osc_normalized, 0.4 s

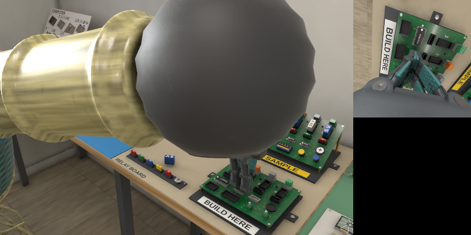R 582 -468 54, 0 0 -100, 99 11 0, 0. Base. Camera 55 -838 556, 58 67 -46, 76 -65 0

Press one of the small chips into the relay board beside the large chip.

[-0.004, 0.000, -0.040, 0.000, 0.000, 0.000, 0.99, 0.000, 0.000, 0.000]
